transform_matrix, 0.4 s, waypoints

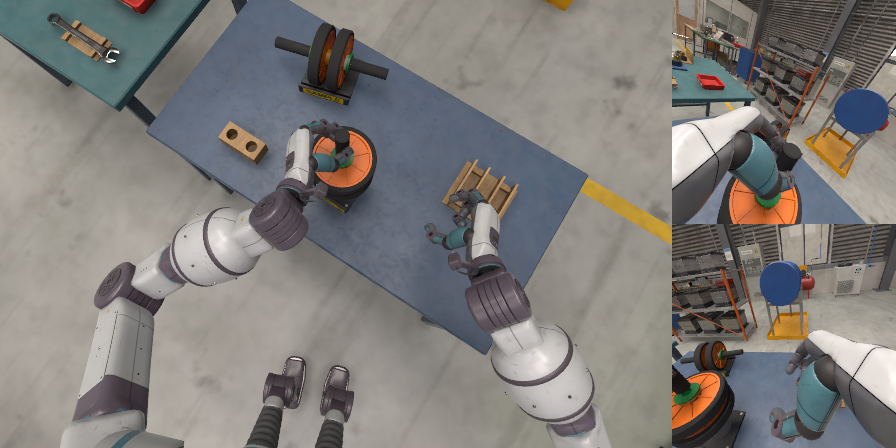R 631 -216 306, 29 54 -79, 88 -47 0, 41, tips 22 16 146, 22 100 148, 8 55 93. L 732 29 330, 53 -60 -60, -76 -64 -2, 24, tips 22 -36 153, 30 -80 154, 6 -81 154. Camera 408 -39 1154, 18 5 -98, 21 -98 -1
right matrix: 0.370 0.884 0.286 0.631 0.700 -0.468 0.539 -0.216 0.611 0.001 -0.792 0.306; gripper: 0.041; thumb: 0.022 0.016 0.146; index: 0.022 0.100 0.148; middle: 0.008 0.055 0.093
left matrix: 0.371 -0.764 0.528 0.732 -0.470 -0.645 -0.603 0.029 0.801 -0.025 -0.598 0.330; gripper: 0.024; thumb: 0.022 -0.036 0.153; index: 0.030 -0.080 0.154; middle: 0.006 -0.081 0.154

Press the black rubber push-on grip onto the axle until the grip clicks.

right matrix: 0.370 0.886 0.281 0.631 0.702 -0.464 0.540 -0.216 0.608 -0.003 -0.794 0.306; gripper: 0.040; thumb: 0.022 0.016 0.147
left matrix: 0.375 -0.764 0.525 0.732 -0.466 -0.645 -0.606 0.029 0.801 -0.018 -0.598 0.310; gripper: 0.008; thumb: 0.025 -0.064 0.143; index: 0.030 -0.063 0.148; middle: 0.007 -0.070 0.150
